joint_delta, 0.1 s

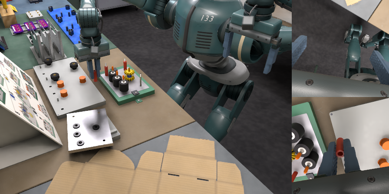R joints 119 30 -115 91 -65 81 -21, 488 -139 113, 1 0 -100, 97 -25 1, 12. L joints 156 66 -115 111 -52 115 -133, 308 319 284, 0 0 -100, 0 -100 0, 110. Torso joints 254. Base. Camera 970 606 657, -57 -57 -60, -71 70 0

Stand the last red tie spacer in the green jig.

R546504502596528486578488 L501498501498501501500500 T499 B500500500
